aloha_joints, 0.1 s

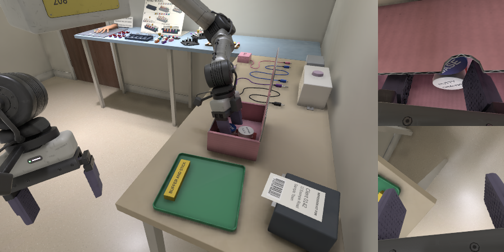R joints 33 61 -56 126 41 -82 87, 424 -301 160, 34 -6 -94, -46 -88 -11, 94. L joints 36 42 -69 108 30 -75 63, 464 190 50, 35 -1 -94, 3 100 0, 59. Torso joints 442. Base. Camera 731 -339 464, -53 62 -58, 77 64 -2
[0.634, 0.725, -1.213, 1.879, 0.527, -1.303, 1.093, 0.63, 0.576, 1.064, -0.973, 2.204, 0.716, -1.438, 1.520, 1.00, 0.442, 0.000, 0.000, 0.000]

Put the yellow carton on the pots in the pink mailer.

[0.647, 0.734, -1.203, 1.908, 0.544, -1.331, 1.093, 0.68, 0.577, 1.063, -0.973, 2.203, 0.716, -1.438, 1.520, 1.00, 0.442, 0.000, 0.000, 0.000]
